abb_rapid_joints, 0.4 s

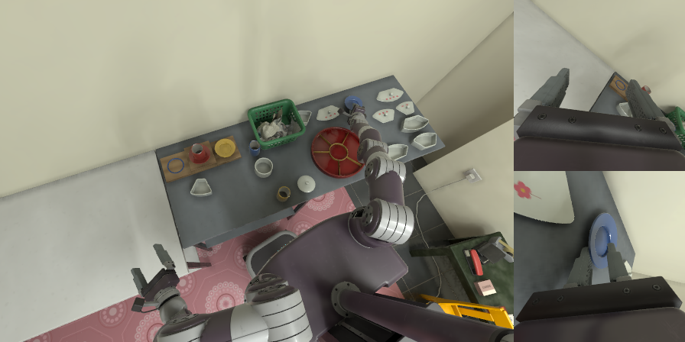R joints 47 102 15 17 1 -13 89, 529 -695 27, 58 -63 -52, 35 -38 85, 28. L joints 73 0 80 91 -68 -71 -151, 342 447 272, 95 13 -28, 22 -92 33, 94. Torso joints 840. Base. Camera 170 193 1092, 28 -22 -93, -53 -85 4
T_ROB_R: MoveAbsJ [47.1,101.9,15.3,16.8,1.3,-12.5,88.9], vmax, fine, tool0;
T_ROB_R: g_MoveTo 27.6;
T_ROB_L: MoveAbsJ [73.3,0.0,79.5,91.5,-68.2,-70.5,-151.3], vmax, fine, tool0;
T_ROB_L: g_MoveTo 94.0;
Set_torso [839.7];
Set_base [0.0,0.0,0.0];

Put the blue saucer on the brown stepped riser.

T_ROB_R: MoveAbsJ [47.0,103.2,13.7,16.3,1.6,-12.0,88.7], vmax, fine, tool0;
T_ROB_R: g_MoveTo 27.8;
